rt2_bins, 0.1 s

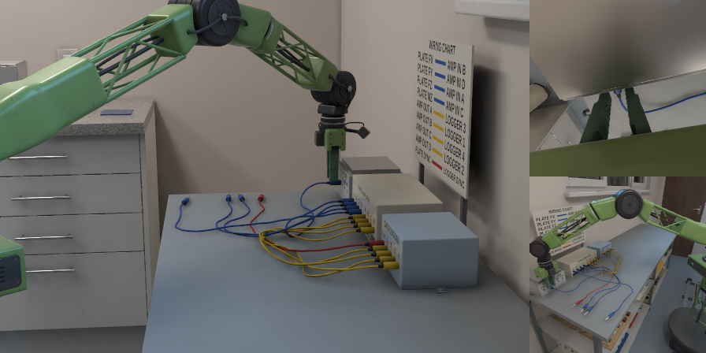R 1122 31 47, 0 0 -100, -61 -80 0, 24. Base. Camera -441 -1418 538, 66 72 -22, 74 -68 -1

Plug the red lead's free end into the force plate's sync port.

0 119 135 133 128 129 147 197 128 128 128
